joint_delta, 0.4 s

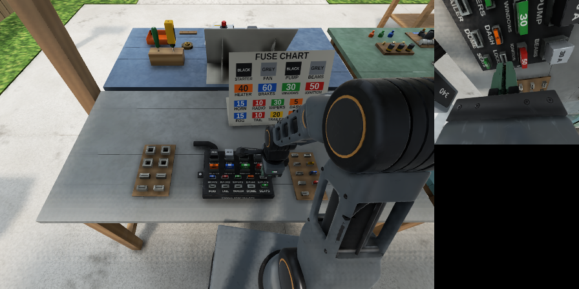R joints -10 16 134 -1 29 -87, 377 55 76, 1 -1 -100, 99 14 1, 4. Torso joints 534. Base. Head 8 54. Camera 13 177 703, 58 8 -81, 14 -99 0

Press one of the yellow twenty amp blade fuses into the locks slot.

R487503508505489510496 B500500500 E500500
